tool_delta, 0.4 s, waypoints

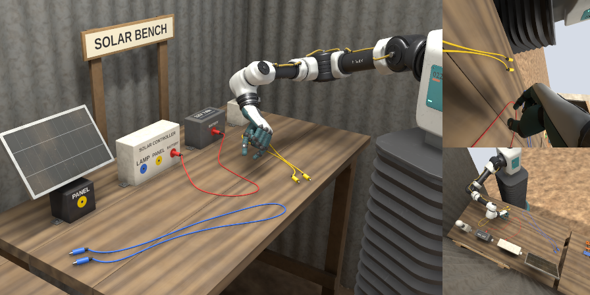R 98 618 1355, -37 83 -42, 83 10 -54, 10, tips 16 29 125, 15 65 125, 6 43 74, -10 40 66, -21 39 59. Base. Camera 1539, 1 40 91, 100 -2 0

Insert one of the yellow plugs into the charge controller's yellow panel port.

R531574462458477461501i500500500m500500500r500500500l500500499
